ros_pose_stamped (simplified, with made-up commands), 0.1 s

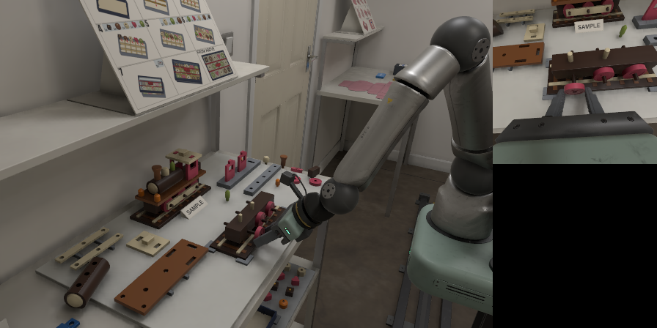R 457 341 46, 71 0 -71, 0 -100 0, 39. Base. Camera 167 1047 591, 40 -81 -43, -89 -46 4
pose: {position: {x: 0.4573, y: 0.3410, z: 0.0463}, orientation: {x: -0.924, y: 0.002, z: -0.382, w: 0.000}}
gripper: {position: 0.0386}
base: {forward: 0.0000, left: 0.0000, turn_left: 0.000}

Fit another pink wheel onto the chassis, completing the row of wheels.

pose: {position: {x: 0.4631, y: 0.3403, z: 0.0462}, orientation: {x: -0.924, y: 0.002, z: -0.382, w: 0.000}}
gripper: {position: 0.0334}
base: {forward: 0.0000, left: 0.0002, turn_left: 0.000}
